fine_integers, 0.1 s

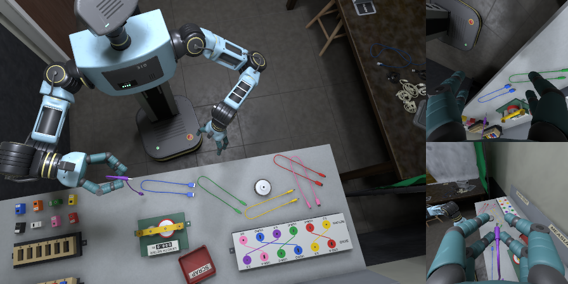R 505 -90 559, 42 80 -43, 89 -46 0, 23, tips 19 -19 131, 19 20 131, -19 11 131, -19 -10 131. L 397 196 169, 10 -26 -96, 89 45 -2, 104, tips 19 60 131, 19 -60 131, -19 -60 131, -19 60 131. Base. Camera 653 108 1209, -23 9 -97, 33 94 0
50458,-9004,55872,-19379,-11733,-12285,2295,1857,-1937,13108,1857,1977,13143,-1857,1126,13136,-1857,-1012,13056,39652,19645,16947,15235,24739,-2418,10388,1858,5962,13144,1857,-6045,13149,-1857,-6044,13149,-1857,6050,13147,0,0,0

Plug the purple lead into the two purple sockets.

50646,-4198,55913,-17789,-13247,-11257,2299,1857,-2023,13091,1857,1985,13138,-1857,-375,12444,-1857,512,12312,41202,13813,16900,13881,25411,-3184,8477,1858,4862,13144,1857,-4945,13149,-1857,-4944,13149,-1857,4950,13147,1,-1,0
